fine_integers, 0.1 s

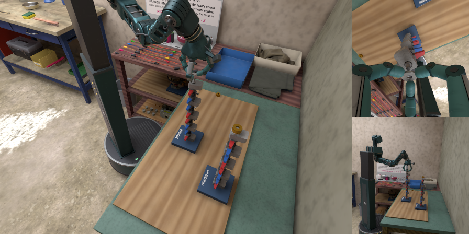R 98 -580 409, 0 3 -100, -92 40 2, 23, tips 0 -21 136, 15 9 136, -17 10 137. Base. Camera -300 -1049 842, 39 56 -73, 83 -56 2
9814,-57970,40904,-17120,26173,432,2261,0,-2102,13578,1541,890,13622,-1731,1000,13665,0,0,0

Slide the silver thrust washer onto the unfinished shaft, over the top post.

10160,-58638,40499,-17118,26175,696,779,0,-1876,13484,1099,665,13434,-1031,600,13165,2,0,4
